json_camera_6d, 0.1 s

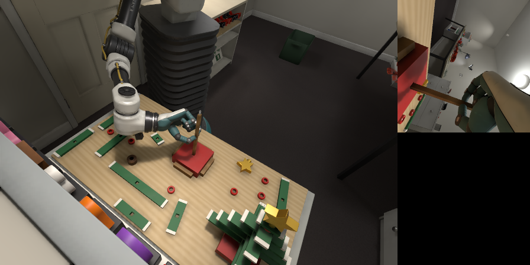R 1 15 622, 80 59 -5, 53 -69 49, 0, tips 18 35 106, 19 55 108, 7 45 63, -10 43 56, -22 42 51. Base. Camera 637, 11 -63 -77
{"arm": {"position": [0.001, 0.015, 0.622], "rotation": [-0.260, 0.421, 0.869, 0.534, -0.687, 0.493], "gripper": 0.000, "thumb": [0.018, 0.035, 0.106], "index": [0.019, 0.055, 0.108], "middle": [0.007, 0.045, 0.063], "ring": [-0.010, 0.043, 0.056], "little": [-0.022, 0.042, 0.051]}, "base": [0.000, 0.000, 0.000]}

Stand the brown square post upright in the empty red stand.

{"arm": {"position": [0.000, 0.017, 0.626], "rotation": [-0.259, 0.420, 0.870, 0.534, -0.688, 0.492], "gripper": 0.000, "thumb": [0.021, 0.045, 0.102], "index": [0.021, 0.046, 0.102], "middle": [0.007, 0.045, 0.062], "ring": [-0.010, 0.043, 0.056], "little": [-0.022, 0.042, 0.050]}, "base": [0.000, 0.000, 0.000]}
